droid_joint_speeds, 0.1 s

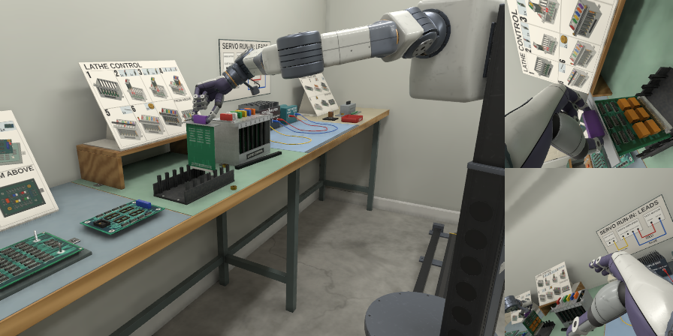R joints 124 89 -131 123 -164 -21 -43, 470 -204 1233, 2 97 -23, 95 5 32, 96, tips 15 -12 123, 21 106 124, 4 106 125, -13 107 122, -28 104 102. L joints 45 79 -51 101 28 -81 32, 504 610 1038, -22 62 -75, -94 -34 0, 26, tips 16 -17 124, 15 -74 125, 7 -43 66, -10 -40 59, -21 -40 53. Torso joints 766. Base. Camera -468 1159 1216, 76 -58 -29, -61 -79 -1

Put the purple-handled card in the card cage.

[0.00, 0.00, 0.00, 0.00, 0.00, 0.00, 0.00, 0.00, 0.000, 0.000, 0.000, 0.000, 0.000, 0.000, 0.000, 0.000, 0.000, 0.000, 0.000, 0.000, 0.000, 0.000, 0.000, 0.34, 0.04, 0.26, 0.10, 0.24, -0.38, -0.43, 0.88, 0.000, 0.000, 0.000, 0.000, 0.000, 0.000, 0.000, 0.000, 0.000, 0.000, 0.000, 0.000, 0.000, 0.000, 0.000, 0.000, 0.000, 0.000, 0.00]
